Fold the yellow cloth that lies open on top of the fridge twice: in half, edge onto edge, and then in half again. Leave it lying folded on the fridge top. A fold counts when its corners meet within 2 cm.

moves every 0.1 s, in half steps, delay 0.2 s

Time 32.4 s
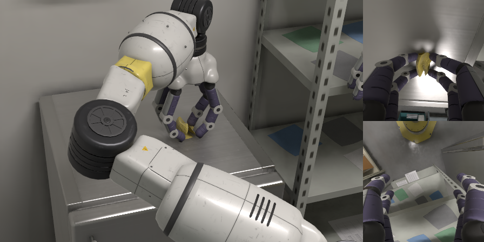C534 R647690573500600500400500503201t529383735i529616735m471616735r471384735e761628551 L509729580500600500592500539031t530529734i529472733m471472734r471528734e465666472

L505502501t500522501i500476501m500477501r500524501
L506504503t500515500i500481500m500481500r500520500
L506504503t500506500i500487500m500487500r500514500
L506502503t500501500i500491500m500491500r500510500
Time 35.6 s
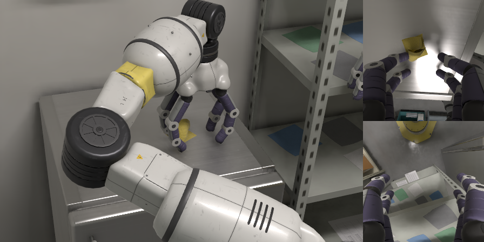C534 R647690573500600500400500503201t529383735i529616735m471616735r471384735e761628551 L516728569500600500592500539086t530555735i529444735m471444735r471556734e463666466

hold
hold
hold
L500494500
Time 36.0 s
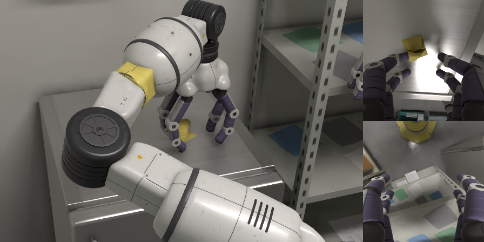C534 R647690573500600500400500503201t529383735i529616735m471616735r471384735e761628551 L516728569500600500592500539086t530555735i529444735m471444735r471556734e463667467

L501488502
L505478501
L508470502
L505462504
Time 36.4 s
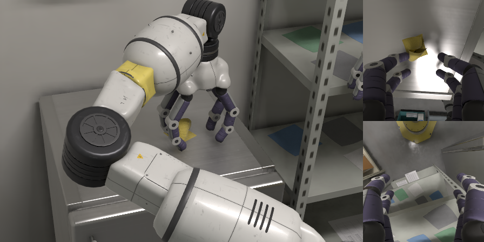C534 R647690573500600500400500503201t529383735i529616735m471616735r471384735e761628551 L516727570500600500592500539086t530555735i529444735m471444735r471556734e463666467

L497460506
L480458517e511478507
L465460527
L458468534
